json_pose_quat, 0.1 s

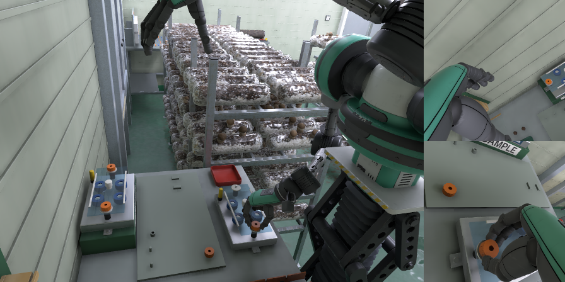R 291 -60 84, 1 2 -100, 77 -63 -1, 19, tips 15 29 124, 23 64 125, 6 62 125, -10 43 56, -22 42 51. L 533 -49 606, 0 0 -100, -100 0 0, 96, tips 15 12 123, 21 -106 124, 4 -106 125, -13 -107 122, -28 -104 102. Base. Camera 603 526 720, -22 -85 -48, -97 22 6
{"right": {"position": [0.291, -0.060, 0.084], "rotation": [0.006, -0.903, -0.429, -0.007], "gripper": 0.019, "thumb": [0.015, 0.029, 0.124], "index": [0.023, 0.064, 0.125], "middle": [0.006, 0.062, 0.125], "ring": [-0.010, 0.043, 0.056], "little": [-0.022, 0.042, 0.051]}, "left": {"position": [0.533, -0.049, 0.606], "rotation": [0.000, -0.707, 0.707, 0.001], "gripper": 0.096, "thumb": [0.015, 0.012, 0.123], "index": [0.021, -0.106, 0.124], "middle": [0.004, -0.106, 0.125], "ring": [-0.013, -0.107, 0.122], "little": [-0.028, -0.104, 0.102]}, "base": [0.000, 0.000, 0.000]}

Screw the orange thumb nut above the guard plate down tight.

{"right": {"position": [0.292, -0.060, 0.084], "rotation": [0.004, -0.905, -0.426, -0.005], "gripper": 0.004, "thumb": [0.018, 0.042, 0.121], "index": [0.023, 0.058, 0.123], "middle": [0.006, 0.057, 0.123], "little": [-0.021, 0.042, 0.051]}, "left": {"position": [0.533, -0.050, 0.606]}}
